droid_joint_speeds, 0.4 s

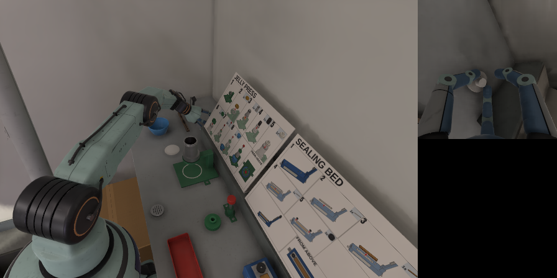R joints -48 79 39 -63 48 157, 602 485 797, 69 -13 -71, 20 -91 36, 31, tips 0 -23 147, 20 12 147, -21 12 147. Torso joints 285. Base. Camera 104 -390 1571, 38 65 -66, 87 -49 1

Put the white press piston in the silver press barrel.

[0.00, -0.02, 0.05, -0.02, -0.01, 0.04, 0.89, 0.000, -0.004, 0.002, 0.004, 0.002, 0.000, -0.004, 0.002, 0.000, 0.000, 0.000, 0.000, 0.000]
